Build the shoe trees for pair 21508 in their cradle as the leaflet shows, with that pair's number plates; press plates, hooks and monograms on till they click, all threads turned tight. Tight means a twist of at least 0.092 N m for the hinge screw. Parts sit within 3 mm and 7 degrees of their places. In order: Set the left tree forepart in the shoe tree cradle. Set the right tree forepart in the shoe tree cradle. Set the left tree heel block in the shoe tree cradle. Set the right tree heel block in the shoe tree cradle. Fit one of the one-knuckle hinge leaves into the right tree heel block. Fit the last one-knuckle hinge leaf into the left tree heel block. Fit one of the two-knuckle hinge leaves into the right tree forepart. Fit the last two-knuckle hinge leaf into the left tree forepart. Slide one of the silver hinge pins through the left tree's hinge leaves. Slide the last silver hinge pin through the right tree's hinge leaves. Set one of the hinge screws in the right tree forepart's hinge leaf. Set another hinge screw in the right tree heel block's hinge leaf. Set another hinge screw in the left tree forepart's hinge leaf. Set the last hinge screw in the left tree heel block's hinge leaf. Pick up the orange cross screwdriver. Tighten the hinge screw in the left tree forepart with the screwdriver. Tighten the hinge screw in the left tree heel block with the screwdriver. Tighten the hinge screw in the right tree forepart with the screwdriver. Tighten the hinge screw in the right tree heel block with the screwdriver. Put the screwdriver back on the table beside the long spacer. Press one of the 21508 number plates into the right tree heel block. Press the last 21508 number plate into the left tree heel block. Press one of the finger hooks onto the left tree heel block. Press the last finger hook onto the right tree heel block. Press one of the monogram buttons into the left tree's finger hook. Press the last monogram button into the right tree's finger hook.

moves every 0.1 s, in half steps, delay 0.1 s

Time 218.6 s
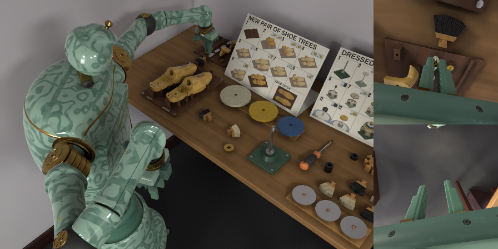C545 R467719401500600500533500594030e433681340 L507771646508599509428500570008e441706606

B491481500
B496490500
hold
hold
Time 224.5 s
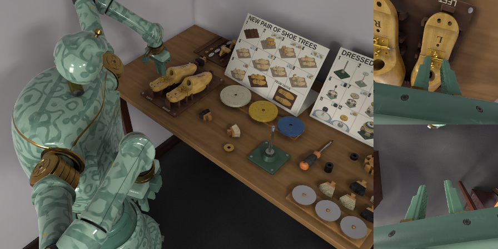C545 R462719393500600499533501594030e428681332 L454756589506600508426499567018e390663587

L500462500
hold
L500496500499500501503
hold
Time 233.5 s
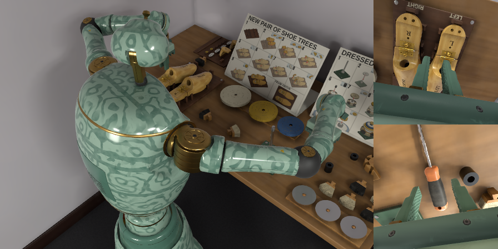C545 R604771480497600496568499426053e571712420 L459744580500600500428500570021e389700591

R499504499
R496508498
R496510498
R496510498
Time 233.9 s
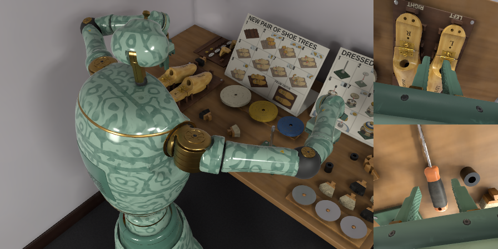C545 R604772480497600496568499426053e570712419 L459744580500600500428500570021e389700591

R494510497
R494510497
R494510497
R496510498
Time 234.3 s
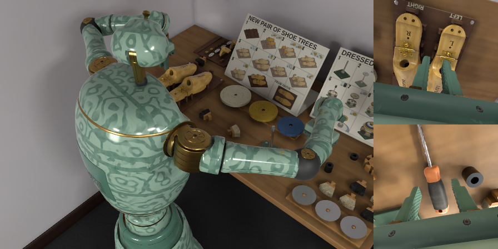C545 R603775480497600496568499426053e570713419 L459744580500600500428500570021e389700591

R497510500
R499510499
R499510499
R499510499
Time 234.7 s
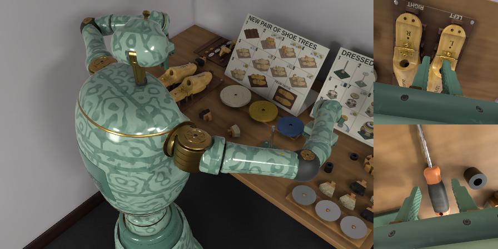C545 R602777480497600496568499426053e570714419 L459744580500600500428500570021e389700591

R499512499
R499512499
R500510500
R500510500
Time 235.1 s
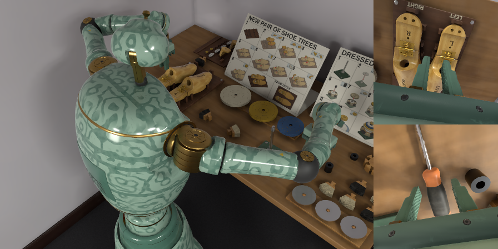C545 R602780480497600496568499426053e570716419 L459744580500600500428500570021e389700591

R497510500
R497506500
R499502499
R500500500501500499467
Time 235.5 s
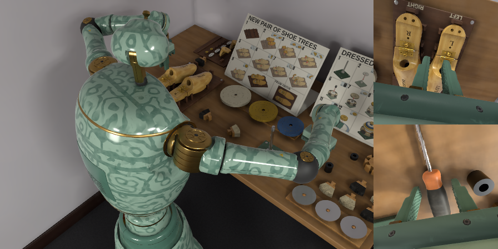C545 R602782480497600496568499426053e570717419 L459744580500600500428500570021e389700591

hold
hold
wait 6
R500496500
hold
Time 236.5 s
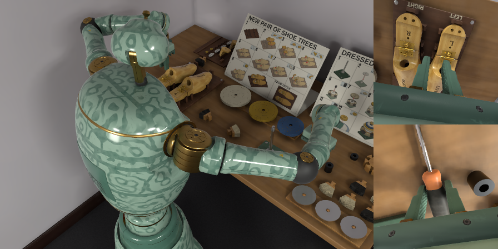C545 R602782480497600497568500426031e570717419 L459744580500600500428500570021e389700591

hold
hold
Re501492501
Re504478502
Re506468503
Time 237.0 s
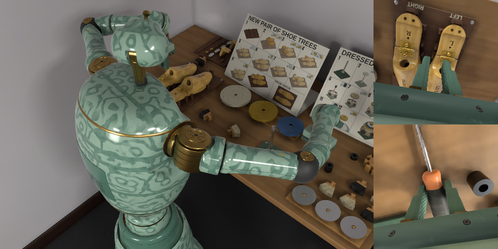C545 R602781480497600497568500426031e570716419 L459744580500600500428500569021e389700591

Re507464507
Re505464509
Re504464507
Re504464510
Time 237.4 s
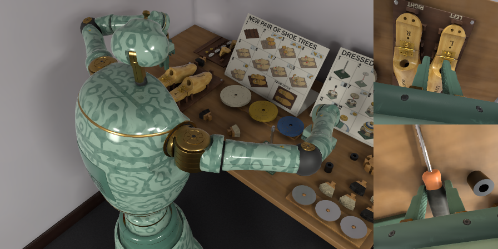C545 R602782480497600497568500426031e571709420 L459744580500600500428500569021e389699591

hold
hold
hold
R500462497500502500500
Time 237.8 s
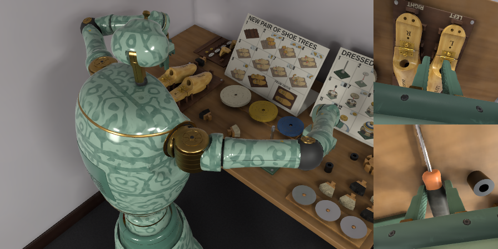C545 R602782480497600497568500426031e571704421 L459744580500600500428500570021e389700591

R499426499
R491402508499506501500
R479398516497510503500
R471396524496514504500
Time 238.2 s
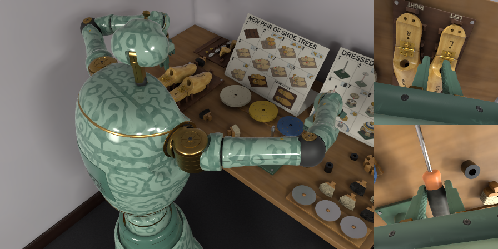C545 R601766481496600496565500424031e571698419 L459744580500600500428500569021e389700591

R463398528497516506500e495446518
R460400531497518506500e492444521
R456404535497518506500
R447420543497522508500
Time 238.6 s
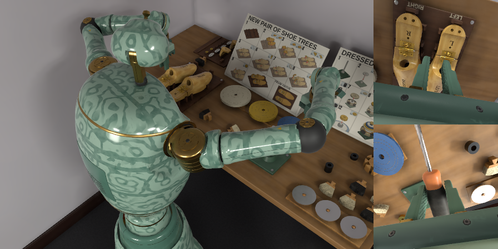C545 R594745486493600495556500417031e570687422 L459744580500600500428500570021e389700591

R437440552498528510500
R426466559499532511500
R419486563501536513500
R415498567502538511500
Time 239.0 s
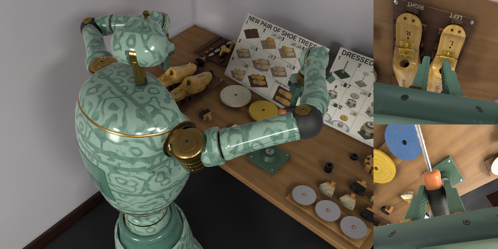C545 R580735498485599496537502407031e569682429 L459744580500600500428500570021e389700591

R416500568502536511500
R418500567504536513500
R419502568504536513500
R417502570502538514500
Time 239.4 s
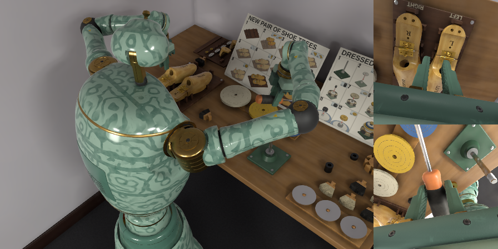C545 R563735512476597503510505401031e568685438 L459744580500600500428500570021e389700591

R416500568502538514500 L504498499497500497504
R418500567504536513500 L520488495488500487500
R419502568502536511500 L540478488474500475511
R417502570502538511500 L559468482464500463500
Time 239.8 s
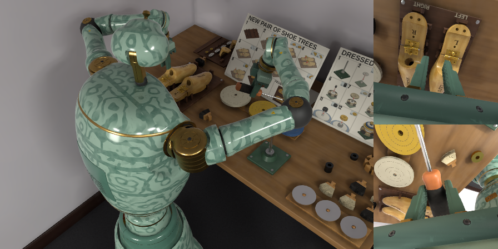C545 R545735527469594511483506402031e567690447 L462743579506600494428509569032e389700591

R419500571504538513500 L570460479457500455507
R420500570504536513500 L575454481454500450500
R422500569504536513500 L576452482453500448507
R420500570505538512500 L574450484453500448500
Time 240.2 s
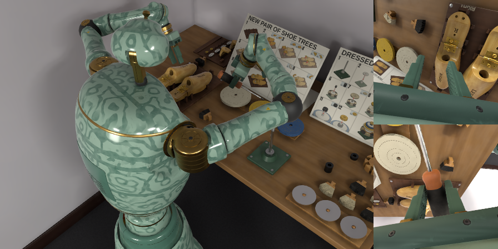C545 R528736541465591521457504410031e563695459 L477734575536586464438551560046e387701590

R420500570505538512500 L572450484456500451504
R423500567502536511500 L560456486461498457500
R431500560502532511500 L547464489469498466500
R456500538504520507500 L527478494481498479500
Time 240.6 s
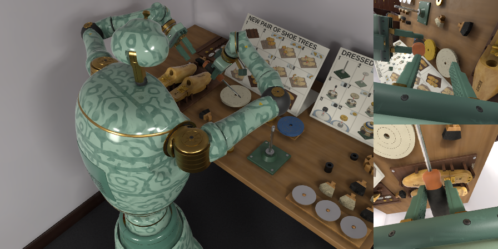C545 R512736556464588531435500424031e557699470 L491725572559557442459582539050e388705591

R485500513503508503500 L510492496493500493500
hold
hold
hold
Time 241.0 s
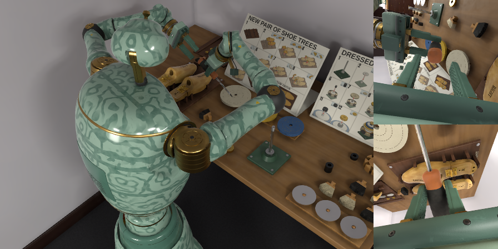C545 R508736559464587534430499429031e554700474 L493723572562550440464586535050e389707591

hold
L499500499
L497500497
hold
hold
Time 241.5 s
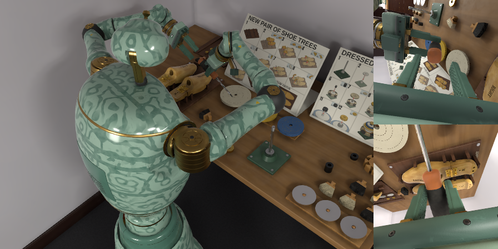C545 R508736559464587535430500429031e554700474 L493724572562550440464587535050e389707591

hold
L513508488
L528516480
L535522473497500500500
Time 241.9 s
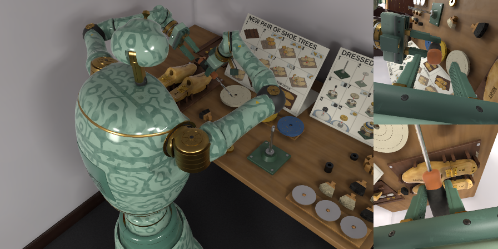C545 R508736559464587535430500429031e554700474 L495725570562550440464587535050e390707591

L535522473
L533524470e528506507
L530522470
L528520472
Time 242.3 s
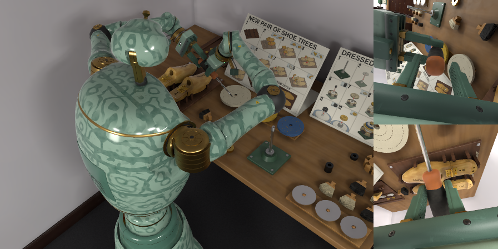C545 R508736559464587534430500429031e554700474 L502730565562549439464587534050e396709593

L525520474
L515512484
hold
hold
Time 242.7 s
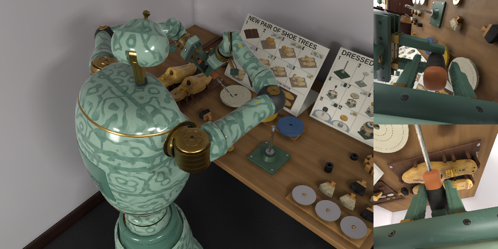C545 R509736559464587534430500429031e554700474 L507733561562549439464587534050e401711594

L499498499500500500469
hold
hold
hold
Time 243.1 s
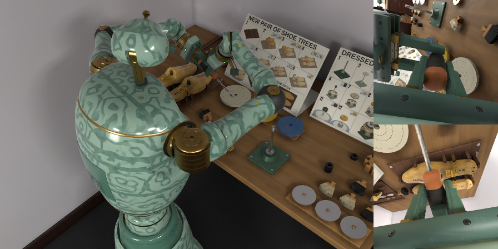C545 R509736559464587534430500429031e554700474 L507733560562550439464587534029e401711594

hold
hold
R499498499500500500527
hold
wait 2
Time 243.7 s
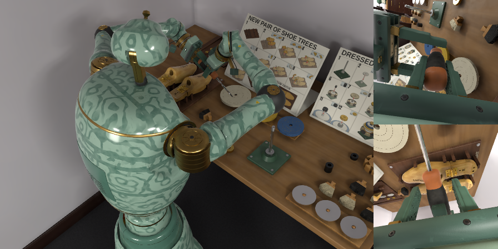C545 R508736559465587534430500429058e554700474 L506733560562550439464587534029e401711594

R507484493
R518458484
R524438476 L487494509505496506500
R524436473 L466486525515490519500
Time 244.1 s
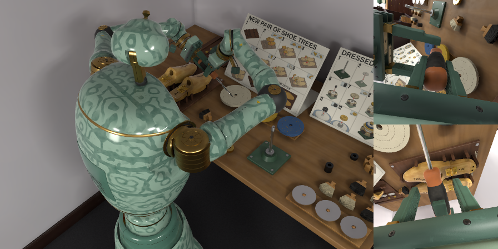C545 R510732558465587534430500429058e555698472 L506733561562549439464587534029e401711594

R515456478500490497500 L443476541521482532500
R502484485496474493500 L425470555526478541500
R494508487492456488497 L416466563530474545500
R489518488489442485500 L412464567533474548500
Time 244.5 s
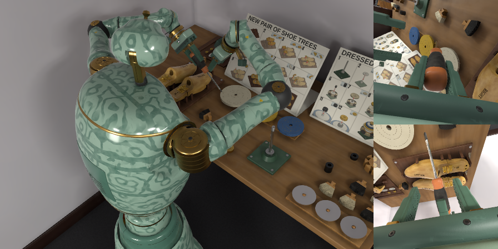C545 R514723553464588531436501423058e556692470 L496729569556569454443572540029e394703593

R491518487489434483500 L411466565533472551500
R491518484488432481500 L408468568532472552500
R491518484488432481500 L412474564527474551500
R494520487488432481500 L420480554520476546500
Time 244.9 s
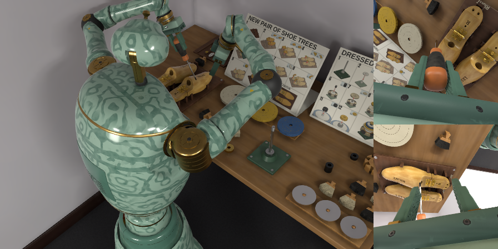C545 R512727550466594507477499403055e549686477 L477722583533593483415537538029e391695591

R495520488491432481497 L436488542515480538500
R495518488494432481500 L456498529511488527500
R496518487495432480500 L469514520508492520500
R499516490498432480500 L474532516505492517500
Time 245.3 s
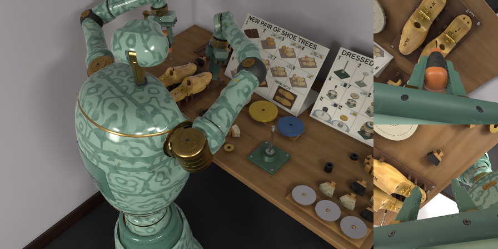C545 R511732548481597486526491404052e538681485 L464720592508600497404509528029e392690591

R497516494501432480497 L478532512502494511500
R496518496502432482500 L488516505
R496518496505430482500 L496502498500500503500
R496518496508430482500 L500498497
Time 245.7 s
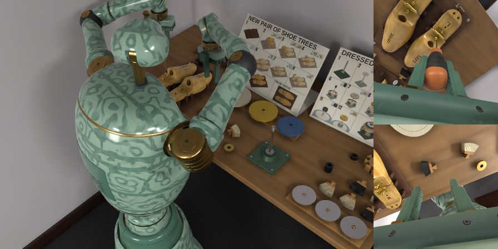C545 R510736547504598482567484427049e531677488 L459726595500600500403500525029e391691591

R496516498512432484497
R494516500513434485500
R493516501515432487500
R493516501516432488500
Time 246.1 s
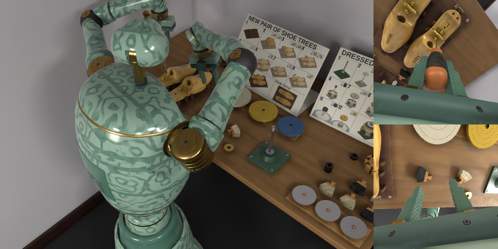C545 R509740546522597496592477467046e532674487 L460726595499600499403499525029e391691591

R491516502517432489497
R489516502520432492500
R486516502520432495500
R486516502520434498500e547522471
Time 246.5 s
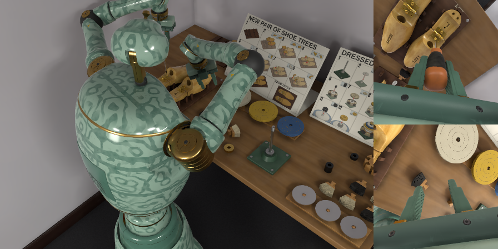C545 R507744547526594521595471512043e538673482 L460725595499600499403500525029e391691591

R483516502520434501497
R482518501518432505500
R482516501518432505500
R482516498518432508500
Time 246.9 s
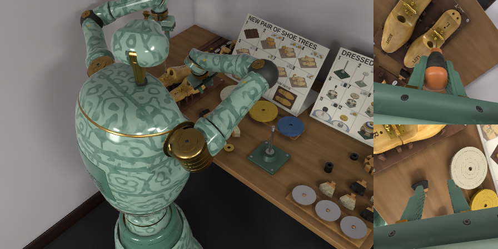C545 R504747548510590543578466552040e548678475 L460725595499600499403500525029e391691591

R479516495516432512497
R478516493515432513500
R478516493513432515500
R479516492513432518500
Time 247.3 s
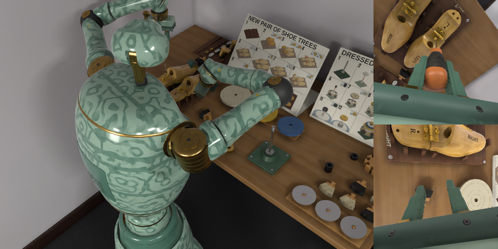C545 R499751547480583551547462580037e558689467 L460725595499600499403500525029e391691591

R478516490512432519500
R479516489510434520500
R479516486510432520496
R480514483513432520500
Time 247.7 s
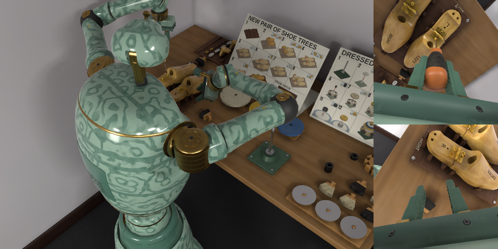C545 R495754545447575540509458590037e562702462 L460725595499600499403499525029e391691591

R481510485512438519500
R484508488509450516500
R489506491507466510500
R496502496504484504500
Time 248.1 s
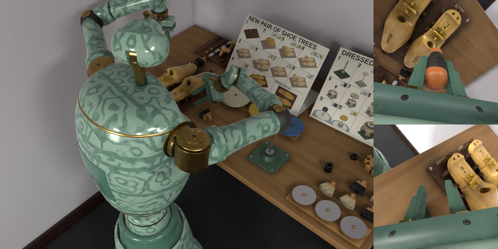C545 R491757542425564517477450584033e558714466 L460725595499600499403499525029e391691591

hold
hold
R499500499
L500504497
L502510496501498499500
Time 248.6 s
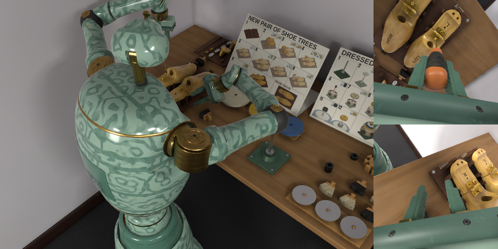C545 R491757542422562513472448581033e557716467 L460725595499600499403499525029e391691591

L503514494
L502514496
L500510497500526500500
L499506499500572500500
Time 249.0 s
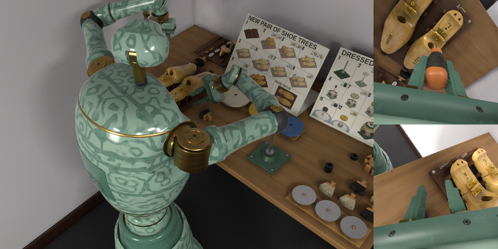C545 R491757542423562513472448581033e557716467 L460728594500600500403500524029e391692591

L499506499500608500500
L497508500500620500500
L497508500500620500500
L497508500500620500500
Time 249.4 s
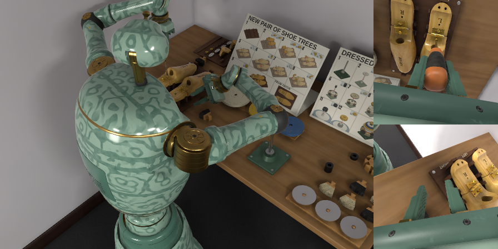C545 R491757542423562513472448581033e557716467 L460728594500600500438500579029e391694591

L497506500500620500500
L497506500500620500500
L500506500500620500500
L500506500500620500500
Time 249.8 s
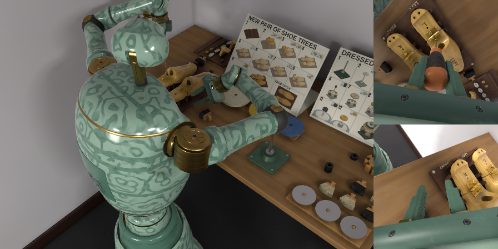C545 R491757542423562513472448581033e557716467 L459728594500600500520500598029e392697592

L499506501500620500500e497510500
L499506501501622499500
L499506501501620499500e493502498
L500506500500620500500
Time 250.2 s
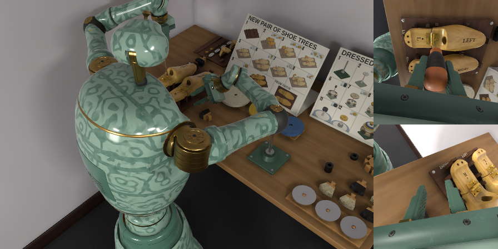C545 R491757542423562513472448581033e557715467 L459728594500600500588500548029e392699592

L501506501500620500500e497504500
L501506501500620500500e500502500
L501506501500620500500e497502500
L501506501500622500500
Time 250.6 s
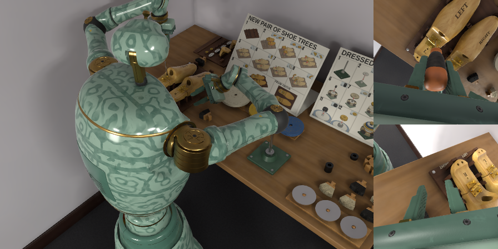C545 R491757542423562513472448581033e557715467 L459728595500600500593500463029e392699592

L503506500500622500500e497500500
L501506499501620499500
L500506500500618497500e496502498
L501506499500620500500
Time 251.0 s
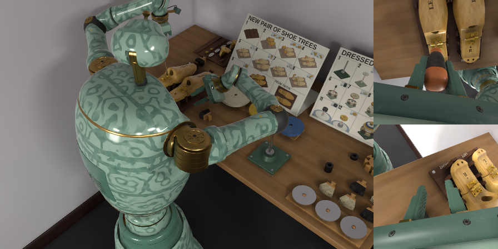C545 R491757542423562513472448581033e557715467 L460728595500600500531501405029e393699592

L503506500500594500500
L501506499500548500500e500502500
L500506500499514499500
hold
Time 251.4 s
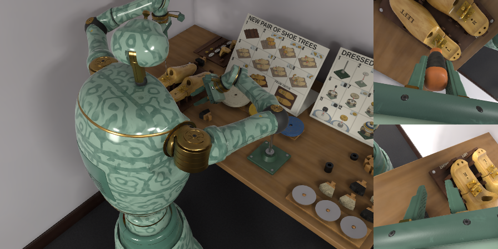C545 R491757542423562513472448581033e557715467 L460729595499600500469500405029e393700592

hold
hold
L499496499500484500500
L499490499499464499500
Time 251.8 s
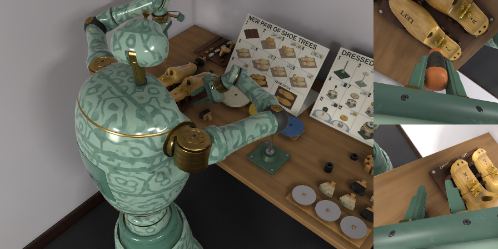C545 R491757542423562513472448581033e557715467 L460729595500600500468500405029e393699592

L499488499499430499500
L499492499500402500500
L497496500501390501500
L497498500500386500500
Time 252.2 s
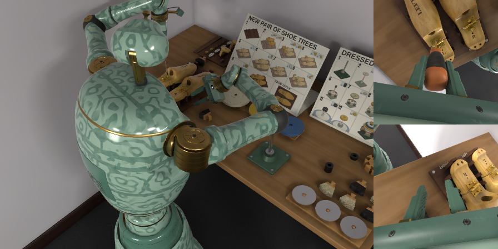C545 R491757542423562513472448581033e557715467 L460727595500600500514500401029e392697592

L499498499500384500500
L497498497500384500500
L497498497500386500500
L499498499500384500500
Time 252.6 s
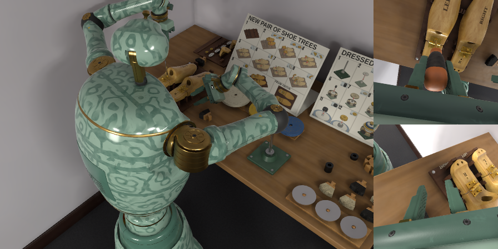C545 R491757542423562513472448581033e557715467 L459727595500600500583500444029e391694591

L500498497499384499500
L500498497499384499500
L499498496499386501500
L500498497499384501500
